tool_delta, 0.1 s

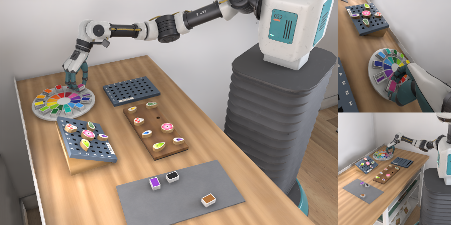R -351 661 1103, 0 100 0, -56 0 -83, 28, tips 15 26 124, 24 69 125, 6 69 125, -10 43 56, -22 42 51. Base. Camera 703, 1 58 81, 100 -1 0

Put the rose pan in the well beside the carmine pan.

R499500504500500500485t501508498i500496499m499496499r500500500l500500500 B500500500
